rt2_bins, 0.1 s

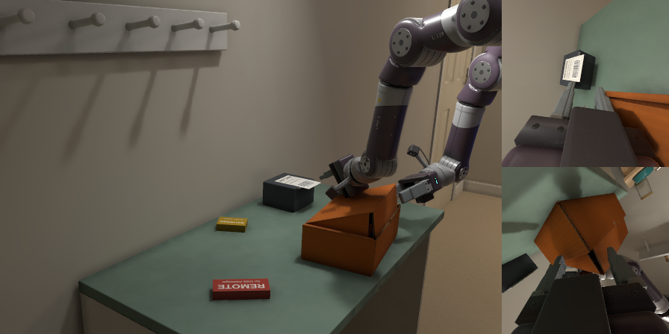R 415 -124 99, 41 88 -23, -80 47 38, 80. L 576 -96 109, 74 -47 -49, -55 0 -83, 40. Base. Camera 55 984 487, 56 -78 -27, -81 -59 2

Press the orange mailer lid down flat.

0 128 128 128 128 128 128 37 128 128 128 128 128 128 145 128 128 128
